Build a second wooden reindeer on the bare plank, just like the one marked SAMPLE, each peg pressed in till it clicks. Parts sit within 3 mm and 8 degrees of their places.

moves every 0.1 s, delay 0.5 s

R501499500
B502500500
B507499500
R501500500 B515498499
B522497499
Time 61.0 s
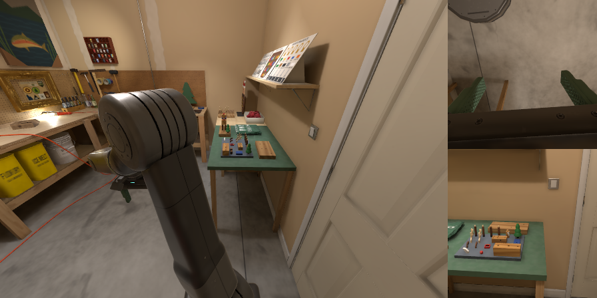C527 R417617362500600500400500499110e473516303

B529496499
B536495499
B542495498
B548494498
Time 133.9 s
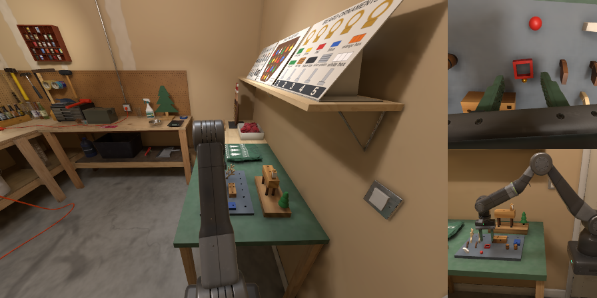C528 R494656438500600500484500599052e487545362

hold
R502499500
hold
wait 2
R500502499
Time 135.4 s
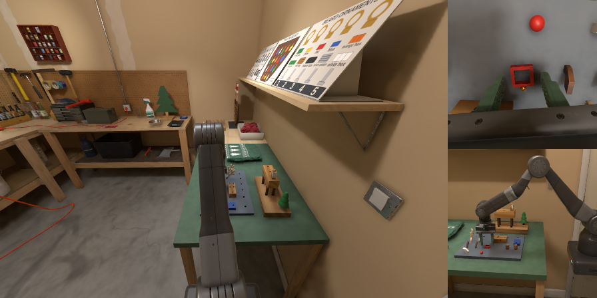C528 R494662438500600501483499599052e487548364

R500499499500500500460
R501499499500500500460
hold
R500499499500500500466
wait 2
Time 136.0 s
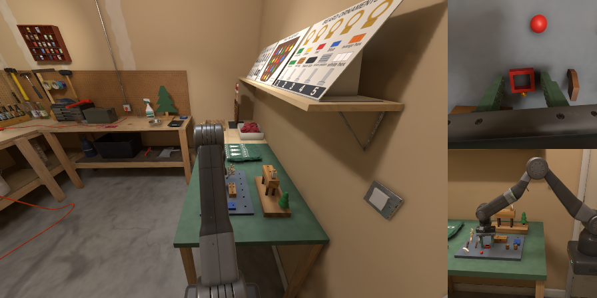C528 R494665438500600500483500599052e487549366

hold
hold
hold
hold
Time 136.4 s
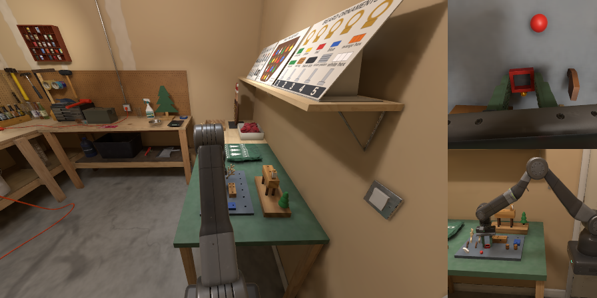C528 R494665438500600500483500599033e487549366

R501494499
R501487499500501500500
R504475498500505500500
R509465496500509500500
R518458493500517500500
R526456490500524500500
R532458488500528500500
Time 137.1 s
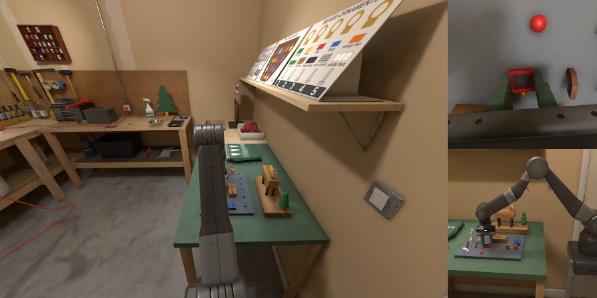C528 R494663438500600500484500599033e487548364

R536462487500528500500
R540466486500528500500
R542468485499528500500
R543470484499528500500
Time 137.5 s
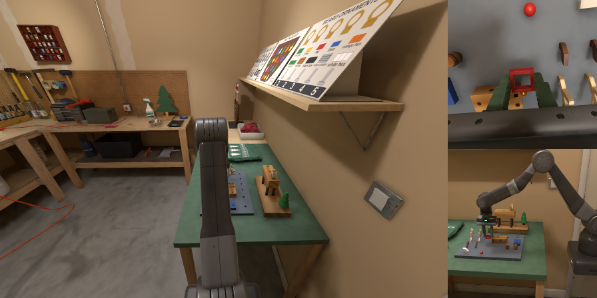C528 R499648436500600501503499600033e490542359

R544472484500528499500
R544472483500528499500
R543472484500528500500
R544473484500527500500
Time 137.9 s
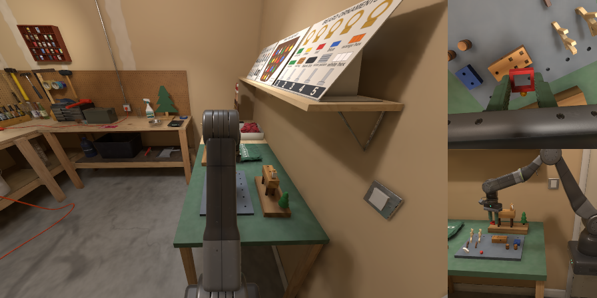C528 R516632431500600501545500589033e497533350

R545474484499527500500
R545476483499528500500
R545479483500528499500
R543490484500526499500
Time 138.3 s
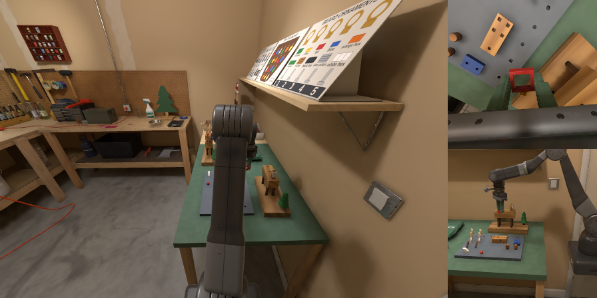C528 R537618423500600500582500558033e507528341

R537501486500522500500
R523509491500513500500
R509511496
R501508498
